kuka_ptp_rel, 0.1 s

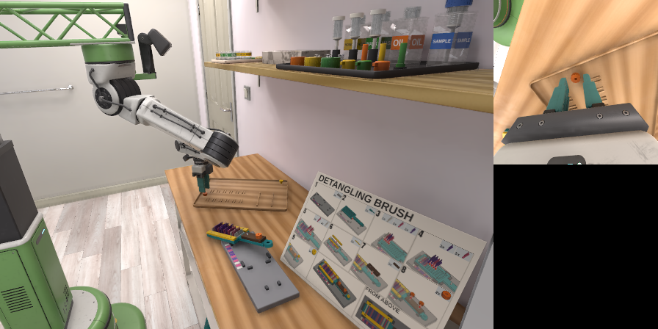R joints 41 68 -129 137 46 -83 147, 595 137 43, 0 0 -100, 65 76 0, 30. Torso joints 536. Base. Camera 412 -997 620, 30 87 -38, 94 -34 -4

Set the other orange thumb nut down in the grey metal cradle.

PTP_REL {A1 -0.04, A2 -0.01, A3 -0.02, A4 -0.05, A5 -0.01, A6 0.04, A7 0.02}
